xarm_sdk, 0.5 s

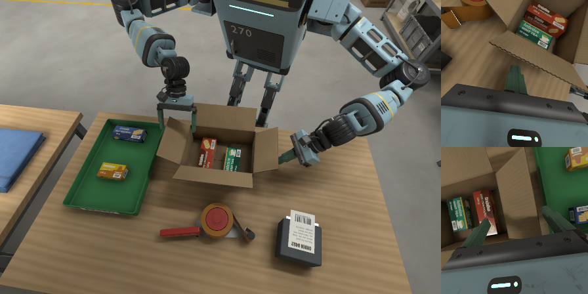R 585 -83 911, 47 16 -87, 34 -94 1, 110. L 521 301 873, 39 -57 -72, -82 -57 1, 0. Base. Camera 926 288 1520, -47 -26 -84, -47 88 -1
right.set_servo_cartesian([584.7, -82.6, 911.2, 179.6, -29.7, 20.1])
right.set_gripper_position(850)
left.set_servo_cartesian([520.9, 300.6, 872.8, 178.9, -43.8, -54.2])
left.set_gripper_position(0)
base.move(0.0, 0.0, 0.0)

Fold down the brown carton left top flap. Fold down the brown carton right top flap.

right.set_servo_cartesian([565.6, -30.2, 931.7, 179.6, -29.9, 20.1])
left.set_servo_cartesian([542.1, 253.1, 922.4, 179.1, -43.8, -54.3])
base.move(0.2, -0.1, 0.0)
